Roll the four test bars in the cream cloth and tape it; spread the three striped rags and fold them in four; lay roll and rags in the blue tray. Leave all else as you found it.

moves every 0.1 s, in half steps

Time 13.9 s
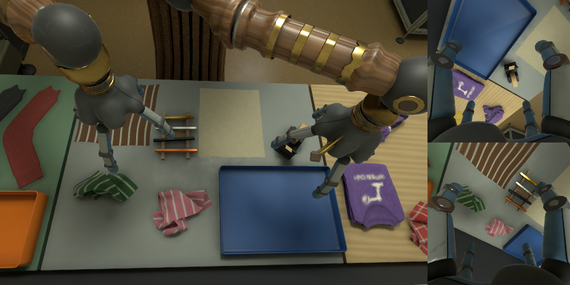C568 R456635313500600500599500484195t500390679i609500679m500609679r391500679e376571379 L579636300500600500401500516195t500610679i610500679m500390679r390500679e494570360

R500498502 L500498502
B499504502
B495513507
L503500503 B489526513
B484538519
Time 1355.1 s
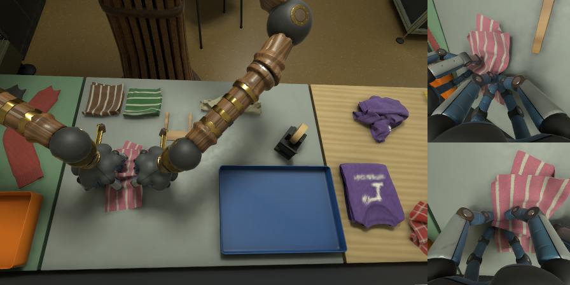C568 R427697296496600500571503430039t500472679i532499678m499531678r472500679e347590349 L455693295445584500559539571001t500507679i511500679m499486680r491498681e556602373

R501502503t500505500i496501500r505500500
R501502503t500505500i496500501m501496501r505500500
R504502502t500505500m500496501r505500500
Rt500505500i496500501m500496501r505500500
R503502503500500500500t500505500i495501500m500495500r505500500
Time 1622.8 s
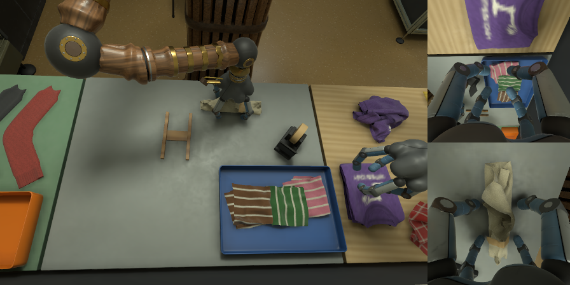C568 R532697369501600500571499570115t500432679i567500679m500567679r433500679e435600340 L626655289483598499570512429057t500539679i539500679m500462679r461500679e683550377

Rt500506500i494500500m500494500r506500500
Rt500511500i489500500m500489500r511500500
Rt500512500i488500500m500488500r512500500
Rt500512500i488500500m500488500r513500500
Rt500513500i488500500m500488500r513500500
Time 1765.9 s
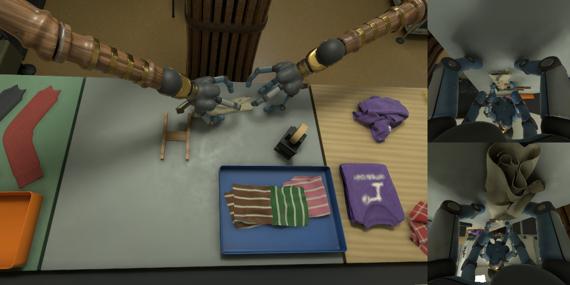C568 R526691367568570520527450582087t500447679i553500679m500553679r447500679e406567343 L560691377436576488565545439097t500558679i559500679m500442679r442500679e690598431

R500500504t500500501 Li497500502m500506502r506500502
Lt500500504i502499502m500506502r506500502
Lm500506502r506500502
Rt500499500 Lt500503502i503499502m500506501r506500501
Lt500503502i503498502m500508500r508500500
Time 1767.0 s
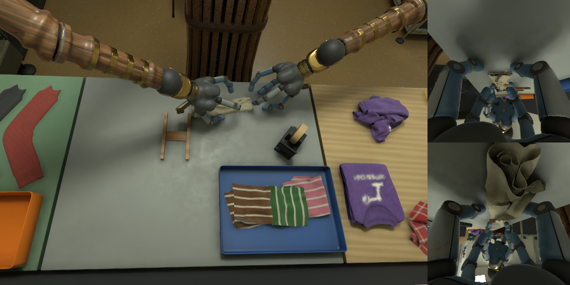C568 R526691367568570520527450582086t500447679i553500679m500553679r447500679e406567343 L560691377436576487565545439072t500549683i554496682m500457682r457500681e690598431

R497506503t500513500i488500500m500489500r512500500e498506504
Rt500508500i488499500m500489500r512500500e492510508
R497502501t500506499i495498500m500496500r505500500e486514512
R498504504t500505499i494497500m500496500r504500500e482524518
R498504504t500503499i497497499r502500499e476522520
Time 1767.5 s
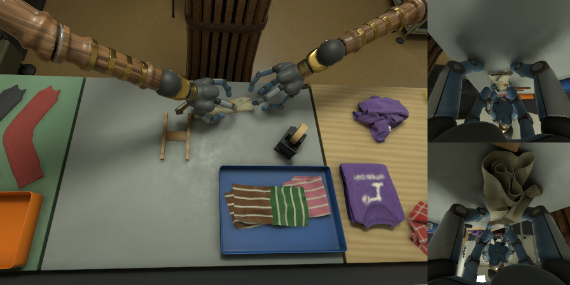C568 R525692367568570521527450582061t500460679i541504679m500541679r461500679e403570346 L560691377436576487565545439072t500549683i554496682m500457682r457500681e690598431

Rt500506498i492496497m500493498r508500497e478524521
R499502502t500510496i487496495m500489495r512500495e478522521
Rt500511496i486496495m500488495r512500495e481522520
Rm500492497r508500497
R499500502
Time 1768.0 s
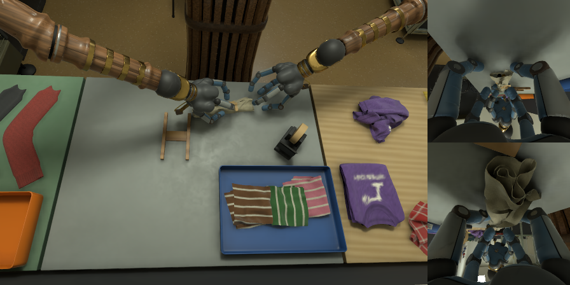C568 R525693367568570520527450582040t500468677i532506676m500528674r474500674e399574350 L560691377436576487565545439072t500549683i554496682m500457682r457500681e690598431

R499500502i493494498m500498500r502500500
Rt500502500i497494500m500501502r499500502
Rt500500501i500494501m500504503r496500503
Rm500505503r495500503
Rt500499501i502494501m500505502r495500502
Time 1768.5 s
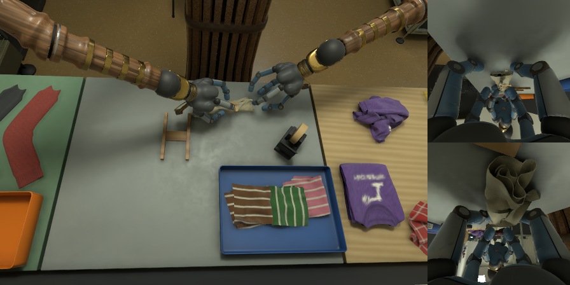C568 R525692367568570520527450582042t500468677i531506676m500530676r473500676e399574351 L560691377436576487565545439072t500549683i554496682m500457682r457500681e690598431

Ri502494502r496500502 L494506504
Rm500503501 L490506504500500504500
Rt500499501i501495501m500503501r498500501 L487506505501500507500
Ri501495501 L487504505501500507500e497504492
L485504505501502507500e494512504
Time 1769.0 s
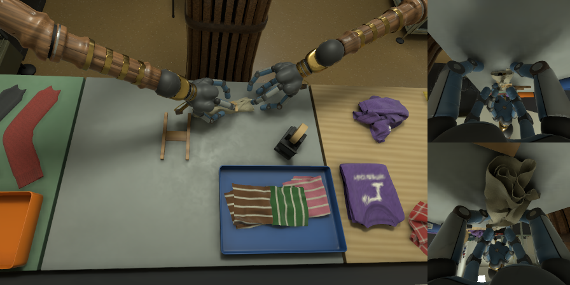C568 R525692367568570520527450582048t500466679i533505678m500534678r469500678e399574351 L559691377434574487564547439072t500549683i555496682m500457682r457500681e690599432

L486504503500502506500e491518511
L488508502500500504500e491518505
L488510502e491516501
Rr499500501 L487516499e489520500
L487520499e487524501
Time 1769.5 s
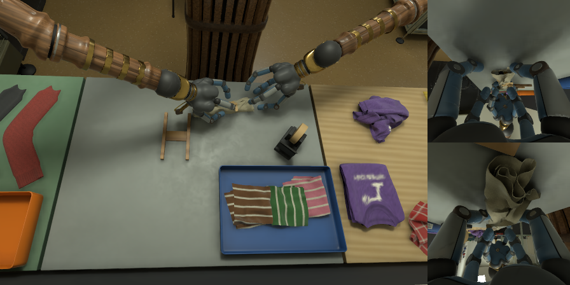C568 R525692367568570520527450582049t500466679i533505678m500535678r468500678e399574351 L556691377432573487563548439070t500547683i554495682m500457682r457500681e687604435

Ri501495501 L489522500m500509499r509500499e488524502
L491524501e489522500
L490522502m500510499r509500499e491516496
Lm500509498r509500498
hold
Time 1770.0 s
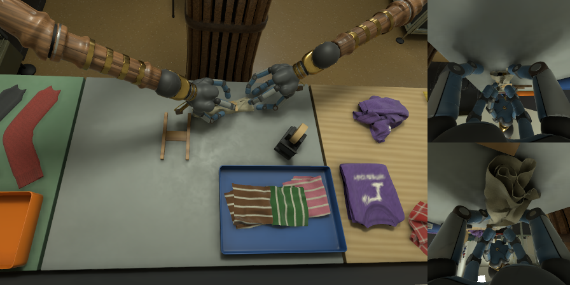C568 R525692367568570520527450582049t500466679i533505678m500535678r467500679e399574351 L556692376433573487563547439054t500542681i551491680m500468680r468500680e686607438

hold
hold
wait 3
L494510504
L496498505
L500488506
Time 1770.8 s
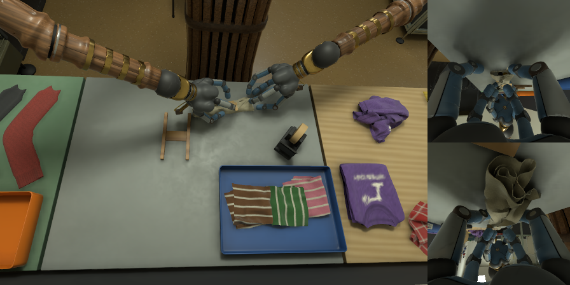C568 R525692367568570520527450582049t500466679i533505678m500535678r467500679e399574351 L556692376433573487563547439052t500543681i551493681m500472679r472500679e686606438

L502482505t500505502i503501501
L503486503t500498501i498500501
Lm500501500
Li498500500
hold
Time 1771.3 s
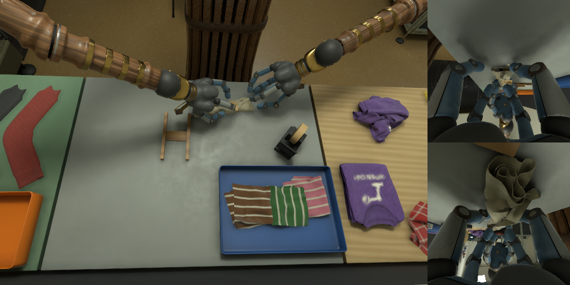C568 R525692367568570521527450582049t500466679i533505678m500535678r467500679e399574351 L556689377432572488563549439054t500547684i553496683m500473679r472500679e687604437

Lt500483495i494504498
Lt500484498i494504502
Lt500486498i494503501
Lt500487498i494501501
Lt500489497i492501500
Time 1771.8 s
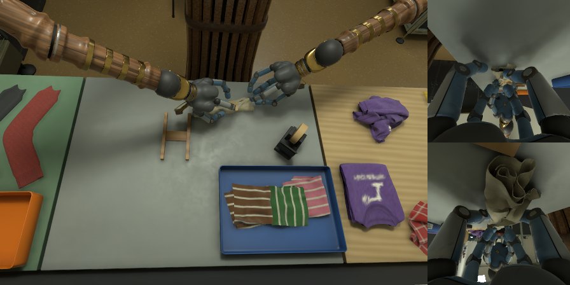C568 R525692367568570521527450582049t500466679i533505678m500535678r467500679e399574351 L556689377432572488562549439032t500524680i545500683m500473679r472500679e687604437

Li492500500
Li492500500
Li491500499
Li490500498
Li490500498
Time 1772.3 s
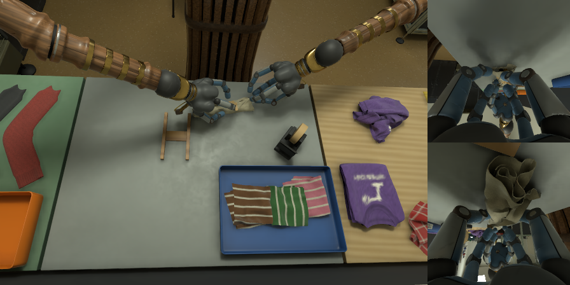C568 R525692367568570521527450582049t500466679i533505678m500535678r467500679e399574351 L556689377432572488562549439027t500520679i533500683m500473679r472500679e687604437

L499498502i490500497
Li490500497
hold
L499500502
Lt500498500
Lt500497500i496500500
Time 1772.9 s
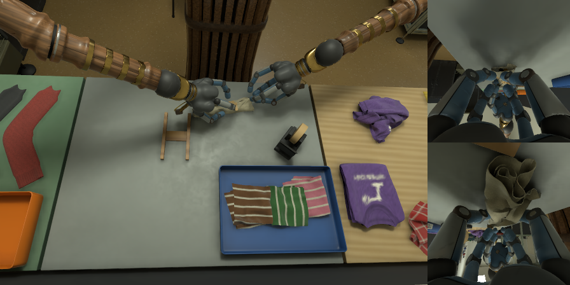C568 R525692367568570521527450582049t500466679i533505678m500535678r467500679e399574351 L556689377432572488562549439026t500519679i521500679m500473679r472500679e687603437

hold
hold
hold
hold
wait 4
L501512498
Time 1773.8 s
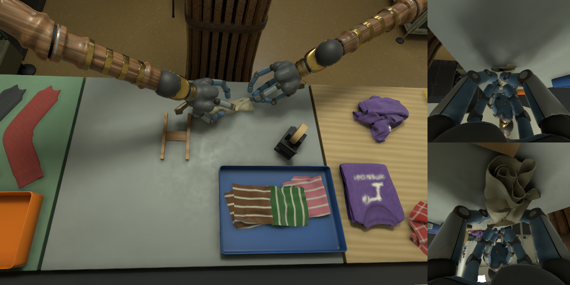C568 R525692367568570521527450582049t500466679i533505678m500535678r467500679e399574351 L556689377432572488562549439025t500517679i517500679m500473679r472500679e687603437

L502524494e496508490
L500524494e495512491
L497520497e494512493
L494514500
L489508500
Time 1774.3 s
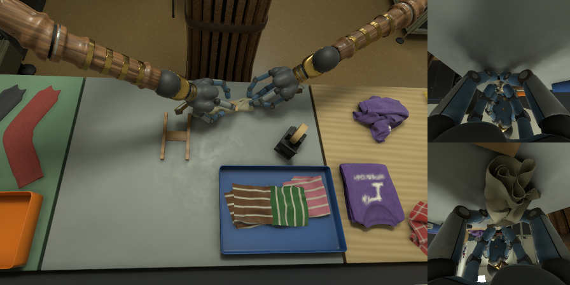C568 R525692367568570521527450582049t500466679i534505678m500535678r467500679e399574351 L556695376432572488562549439025t500517679i517500679m500473679r472500679e686606436

L487504499
L486500498
L484498496
L484498496
L484500498
